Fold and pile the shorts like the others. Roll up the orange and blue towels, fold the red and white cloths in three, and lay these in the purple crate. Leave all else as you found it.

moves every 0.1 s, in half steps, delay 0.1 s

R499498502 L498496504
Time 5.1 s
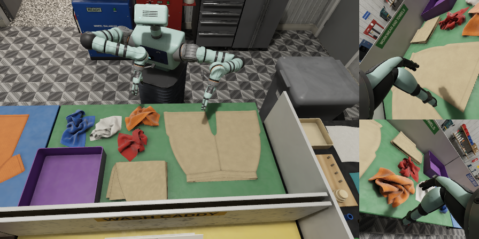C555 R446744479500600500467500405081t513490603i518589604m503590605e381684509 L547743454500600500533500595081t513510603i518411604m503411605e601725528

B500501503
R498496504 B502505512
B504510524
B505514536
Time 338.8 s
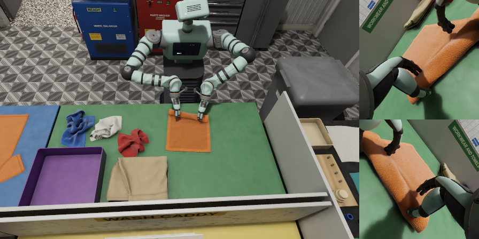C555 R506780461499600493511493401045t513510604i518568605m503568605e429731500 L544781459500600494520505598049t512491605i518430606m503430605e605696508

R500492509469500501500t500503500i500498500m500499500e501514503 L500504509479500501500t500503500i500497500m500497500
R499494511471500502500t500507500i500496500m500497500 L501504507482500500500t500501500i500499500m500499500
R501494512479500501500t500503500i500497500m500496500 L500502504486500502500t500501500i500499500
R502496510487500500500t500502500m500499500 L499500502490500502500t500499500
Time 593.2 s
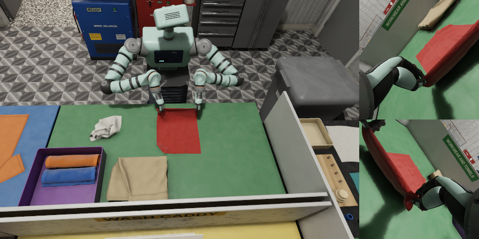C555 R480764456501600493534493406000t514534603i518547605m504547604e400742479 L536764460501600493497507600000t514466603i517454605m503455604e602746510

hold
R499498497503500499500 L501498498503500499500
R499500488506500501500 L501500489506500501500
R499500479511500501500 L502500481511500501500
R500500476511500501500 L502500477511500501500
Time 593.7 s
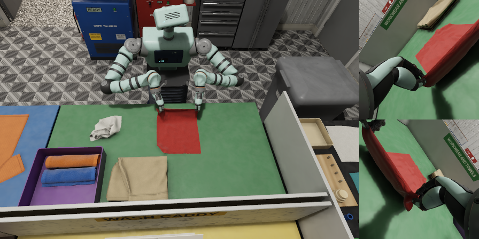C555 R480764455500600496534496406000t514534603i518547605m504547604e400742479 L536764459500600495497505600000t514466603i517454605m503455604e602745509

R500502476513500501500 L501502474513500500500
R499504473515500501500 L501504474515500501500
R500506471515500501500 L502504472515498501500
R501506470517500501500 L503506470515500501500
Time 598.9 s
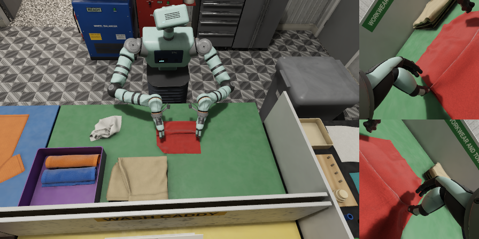C555 R483777420501600496522496403037t512515605i518564605m504564605e410746477 L538777424500600495509505600037t512485604i518436605m503436605e588755502

R500488500
hold
hold
R505494489502502501500t501499500i500501500m500501500 L499494488502498501500t501501500i500499500m500499500
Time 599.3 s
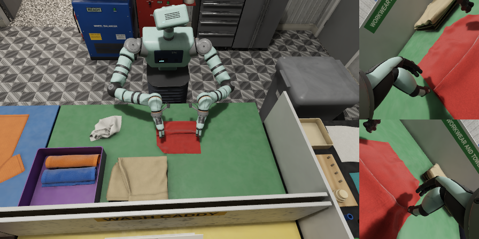C555 R483775419501600496522496403038t512514605i518565605m504565605e410745476 L538774423500600495509505600038t512486604i518435605m503435605e588754501

R511494476t501498500i500502500m500502500 L497494474t501502500i500498500m500498500
R514494469502504501500 L496494467503496499500
R518494466503506499500t500498500i500502500m500502500 L496494463503494499500t500503500i500498500m500498500
R520494463501506498500t500498500i500502500 L495494460t500502500i500498500
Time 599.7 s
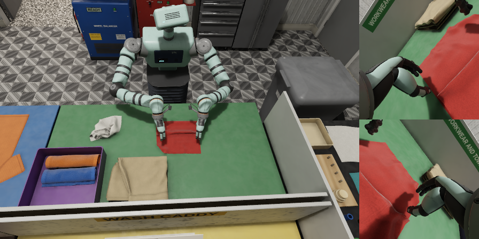C555 R485774415500600497520497402041t513512605i518566605m504567605e415744474 L538774418500600497507503600041t513488604i518434605m503434605e585753498

R521496461500504500500 L495496458500496500500
R519502460500502500500 L494502457
R519508460 L495508460
R517516464 L496514463
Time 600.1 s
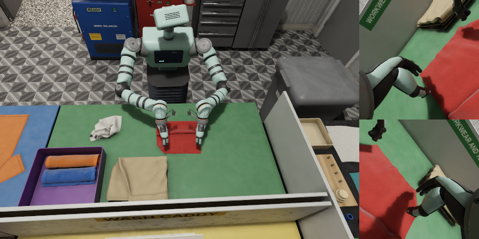C555 R489774406500600499517499402044t513511605i518568605m504568605e424741472 L537774408500600499504501600044t513489604i518432605m503432605e578749492

R515520467 L496518467
R514520476 L498520472
R511516481 L497518479
R505516489 L496514489
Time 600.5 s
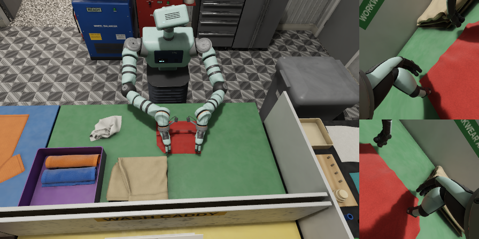C555 R493779398500600499517499402045t513511605i518568605m504568605e433740472 L536779400500600499504501600044t513489604i518432605m503432605e572748489

R500514500 L498512499
R498512504 L500512504
R498512504 L498512504
R498514504 L499512502
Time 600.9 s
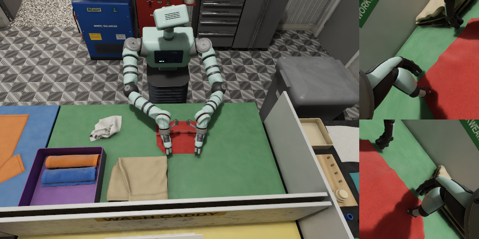C555 R494783396500600499517498402045t513511605i518568605m504568605e436741472 L536783399500600498504502600044t513489604i518432605m503432605e570749489

R498512504 L501512503
R498506504 L498506504
Rt500501500 Lt500499500
Rt500505500i500497500m500499500 Lt500496500i500503500m500502500
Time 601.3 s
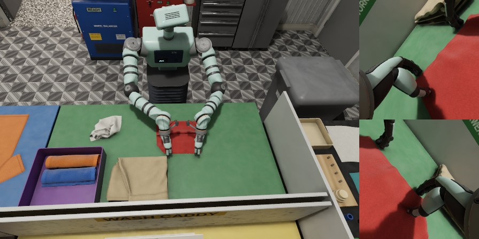C555 R494785397500600498517498402044t513511604i518568605m504568605e436742473 L536785399500600498504502600044t513488604i518432605m503432605e570750489

Rt499500500i500498500 L500504500t500500501i500502500m500501500
Ri500499500
Rt500501500i500499500m500498500 Lt500498500i500501500m500502500
Rt500504500i500497500m500499500 Lt500496500i500502500m500501500
R498504499t500502500i500498500m500498500 Lt500498500m500502500
